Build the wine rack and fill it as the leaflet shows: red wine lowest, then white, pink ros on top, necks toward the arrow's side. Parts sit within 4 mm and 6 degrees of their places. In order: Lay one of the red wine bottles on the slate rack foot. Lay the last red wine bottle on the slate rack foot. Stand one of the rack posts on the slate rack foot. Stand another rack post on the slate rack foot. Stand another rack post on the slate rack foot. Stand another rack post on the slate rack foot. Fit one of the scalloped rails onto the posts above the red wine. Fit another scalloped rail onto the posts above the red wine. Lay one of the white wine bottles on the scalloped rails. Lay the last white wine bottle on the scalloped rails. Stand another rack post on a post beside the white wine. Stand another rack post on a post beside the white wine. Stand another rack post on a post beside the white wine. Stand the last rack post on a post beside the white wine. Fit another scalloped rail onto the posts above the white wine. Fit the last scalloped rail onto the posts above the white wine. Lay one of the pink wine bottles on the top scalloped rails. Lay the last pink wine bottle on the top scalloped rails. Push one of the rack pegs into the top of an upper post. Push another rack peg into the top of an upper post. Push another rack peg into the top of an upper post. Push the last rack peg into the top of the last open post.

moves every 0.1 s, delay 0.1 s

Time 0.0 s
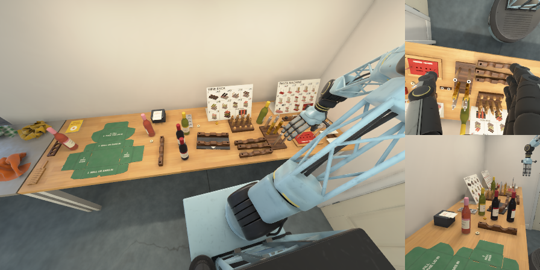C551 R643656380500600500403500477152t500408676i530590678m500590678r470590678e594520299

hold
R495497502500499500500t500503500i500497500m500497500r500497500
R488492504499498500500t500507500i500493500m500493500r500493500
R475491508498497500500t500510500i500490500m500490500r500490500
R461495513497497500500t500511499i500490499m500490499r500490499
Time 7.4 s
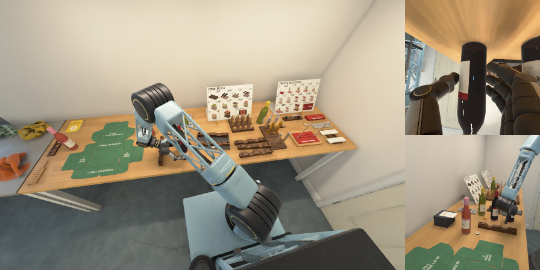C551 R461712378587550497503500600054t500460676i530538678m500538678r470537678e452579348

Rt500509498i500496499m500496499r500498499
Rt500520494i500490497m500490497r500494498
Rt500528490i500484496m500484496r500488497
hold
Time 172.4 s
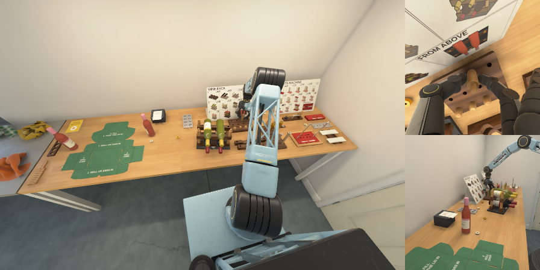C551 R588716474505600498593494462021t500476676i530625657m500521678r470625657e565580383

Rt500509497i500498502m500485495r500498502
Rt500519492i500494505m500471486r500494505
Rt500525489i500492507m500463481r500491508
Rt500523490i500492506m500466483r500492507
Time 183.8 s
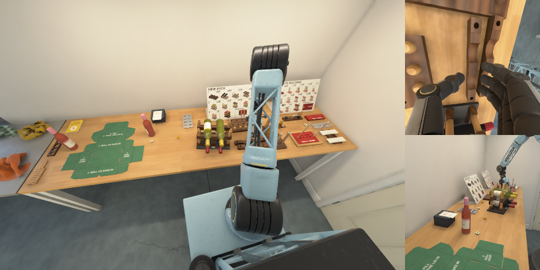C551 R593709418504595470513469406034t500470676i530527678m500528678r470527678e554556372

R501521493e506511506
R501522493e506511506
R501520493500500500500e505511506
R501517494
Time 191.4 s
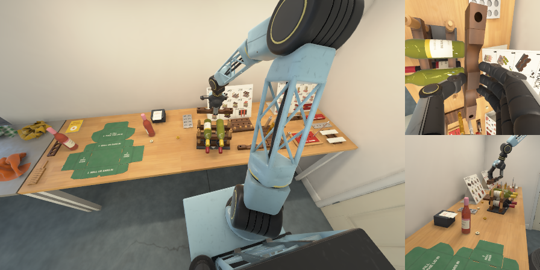C551 R518661436501595531503469595024t500476676i530521678m500523678r470521678e548520333

R500504491
R500509482500499501500
R500512476
R500513477
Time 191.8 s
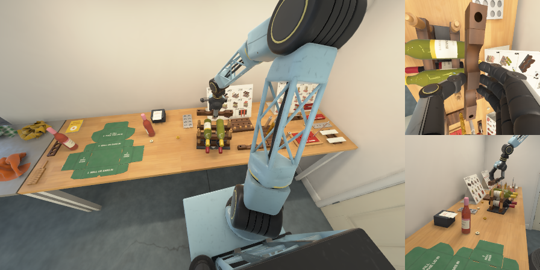C551 R518664431500595531502469595024t500476676i530521678m500523678r470521678e548519332

R499515485499500500500
R499514493
R500512499
R500509500
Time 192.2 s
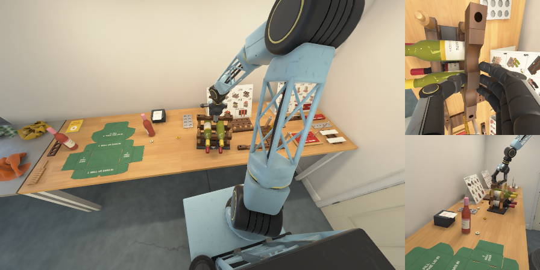C551 R518670426500595530502470595024t500476676i530521678m500523678r470521678e546519331

R500505500
hold
hold
hold
R500505500
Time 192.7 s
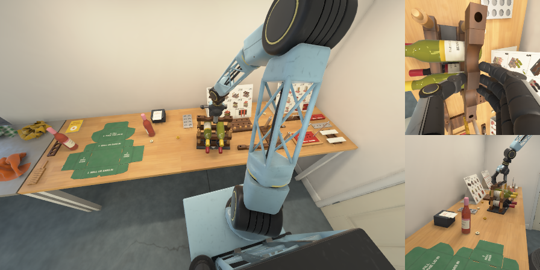C551 R518672426500595530502470595024t500476676i530521678m500523678r470521678e546520333

R500509500
R500508499
hold
hold
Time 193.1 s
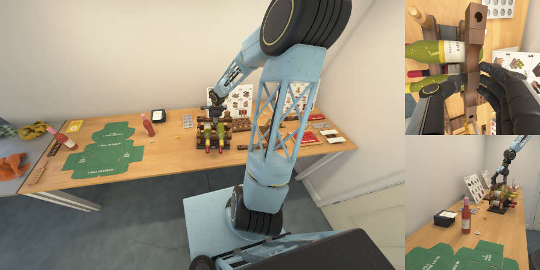C551 R518674426500595530502470595024t500476675i530521678m500523678r470521678e545521335

hold
Rt500518493i500490497m500491497r500490497
R501500500t500506498i500497499m500497499r500496499
Rt500499500i500501500m500501500r500501500
hold
Rt500499500i500501500m500501500r500501500
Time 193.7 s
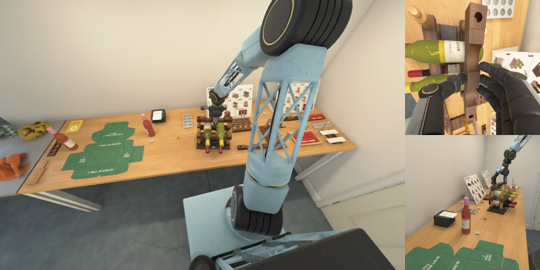C551 R518674426500595530502470595027t500474676i530523678m500524678r470523678e545521335

R500499500r500501500
R500490500t500497500i500503500m500503500r500503500
R502480499t500493500i500508500m500507500r500508500e510493487
R515478491t500491500m500508500
R530483481t500495500m500505500
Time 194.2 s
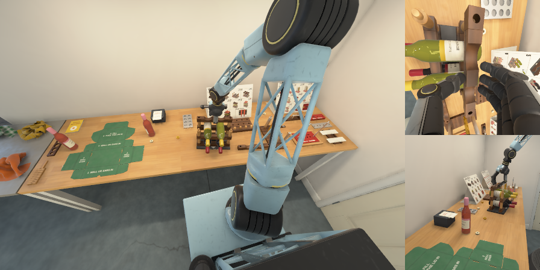C551 R518670426500595530502470595032t500471676i530526678m500527678r470526678e547519332

R541491473
R546496471
R548499471498500500500e515491474
R550500472496499500500e510493478
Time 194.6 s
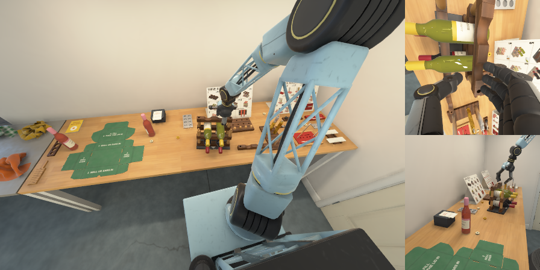C551 R533666417500595531502469595043t500466676i530531678m500532678r470531678e553514321

R551500475494498500500e509495484
R553501481493498499500
R555503494492498499500
R555508503491497499500
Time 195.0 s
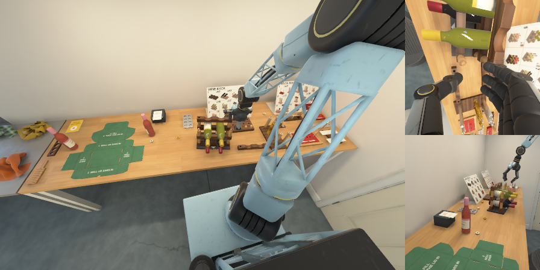C551 R554666406499597524500476597043t500466676i530532678m500532678r470531678e558512313

R552517503491497499500
R549526497492497499500
R546531490492498499500
R545533488493498499500
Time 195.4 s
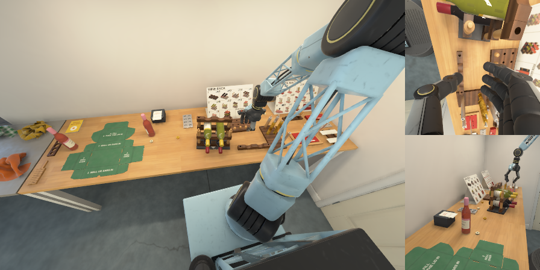C551 R575672406499599512495488599043t500466676i530532678m500532678r470531678e571518320

R544534486495498499500
R541534486
R532534488
R521534493
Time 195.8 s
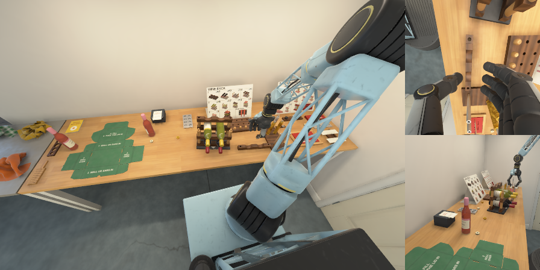C551 R593686401499600505493495600043t500466676i530532678m500532678r470531678e583526327

R510528497
R503520500
R500509500
R499503500
